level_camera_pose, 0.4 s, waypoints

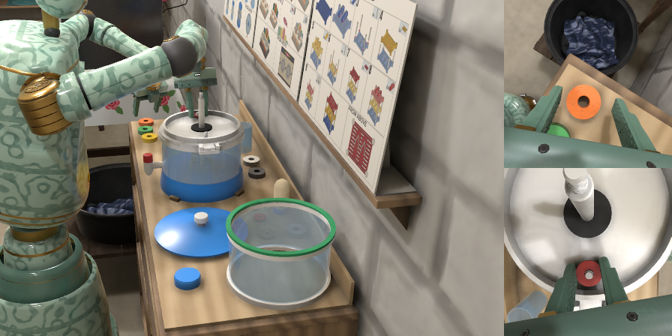R -138 655 1694, 9 97 -24, -92 -1 -39, 29. L -344 789 2057, -23 91 36, 84 0 54, 64. Base. Camera 848, 1 44 90, 100 -2 0
R466664674509597476408499461029 L414697764477591536584500554064 B500500500

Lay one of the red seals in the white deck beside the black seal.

R466665674509597477408499461044
